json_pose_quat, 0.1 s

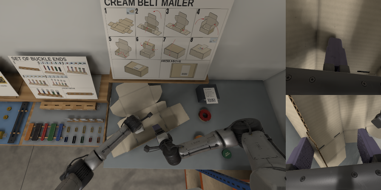R 269 -104 102, 66 19 -72, 70 20 69, 81. L 337 -4 18, 6 -20 -98, -96 -27 0, 0. Base. Head -8 69. Camera 215 -8 887, 36 -5 -93, -14 -99 0
{"right": {"position": [0.269, -0.104, 0.102], "rotation": [0.223, 0.560, 0.740, 0.298], "gripper": 0.081}, "left": {"position": [0.337, -0.004, 0.018], "rotation": [0.061, 0.793, -0.600, 0.083], "gripper": 0.000}, "base": [0.000, 0.000, 0.000], "head": [-0.140, 1.200]}

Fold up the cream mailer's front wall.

{"right": {"position": [0.303, -0.095, 0.090], "rotation": [0.228, 0.559, 0.739, 0.301], "gripper": 0.080}, "left": {"position": [0.334, -0.005, 0.011], "rotation": [0.064, 0.793, -0.600, 0.083]}}
